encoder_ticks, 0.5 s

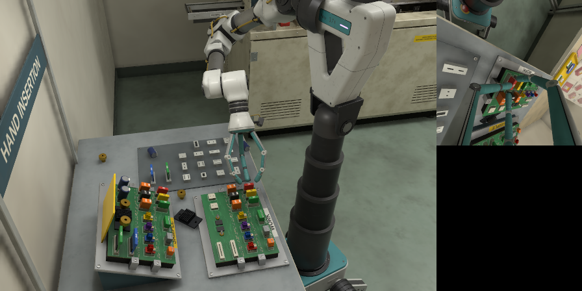R joints 16 59 -52 133 -124 52 167, 279 -20 63, 17 59 -79, 26 74 61, 25, tips 0 1 196, 24 12 200, -25 12 199. Torso joints 484. Base. Camera 758 748 892, -35 -71 -61, -89 45 -1
2226,2724,1456,3559,635,2638,3946,25,0,1,196,24,12,200,-25,12,199,484,0,0,2048

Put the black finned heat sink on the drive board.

2505,2520,1383,3452,631,3025,3820,36,0,17,189,25,14,200,-25,14,200,484,0,0,2048
